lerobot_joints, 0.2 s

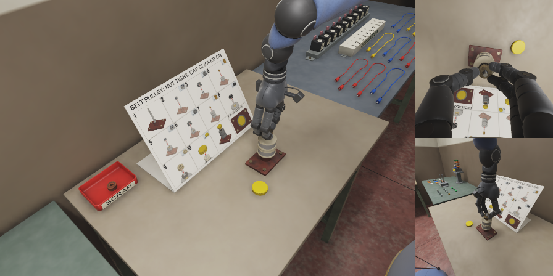R joints 136 46 -122 128 -73 25 77, 592 -247 136, 1 0 -100, -1 100 0, 17, tips 0 -21 176, 15 20 178, -15 18 178. Torso joints 540. Base. Camera 276 385 743, 49 -55 -67, -78 -62 -7
{"j1.pos": 136.1, "j2.pos": 45.6, "j3.pos": -121.9, "j4.pos": 128.5, "j5.pos": -73.2, "j6.pos": 25.3, "j7.pos": 77.3, "grip.pos": 11, "thumb_x.pos": 0.0, "thumb_y.pos": -20.8, "thumb_z.pos": 175.7, "index_x.pos": 15.2, "index_y.pos": 19.5, "index_z.pos": 177.6, "middle_x.pos": -15.2, "middle_y.pos": 18.5, "middle_z.pos": 177.5, "t1.pos": 540.3, "forward.pos": 0.0, "left.pos": 0.0, "turn_left.pos": 0.0}

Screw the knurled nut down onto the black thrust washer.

{"j1.pos": 135.9, "j2.pos": 45.8, "j3.pos": -121.4, "j4.pos": 128.6, "j5.pos": -73.6, "j6.pos": 25.3, "j7.pos": 90.9, "grip.pos": 2, "thumb_x.pos": 0.0, "thumb_y.pos": 8.1, "thumb_z.pos": 161.7, "index_x.pos": 15.2, "index_y.pos": -4.5, "index_z.pos": 167.7, "middle_x.pos": -15.2, "middle_y.pos": -3.2, "middle_z.pos": 168.1, "t1.pos": 540.4, "forward.pos": -0.1, "left.pos": 0.0, "turn_left.pos": 0.0}
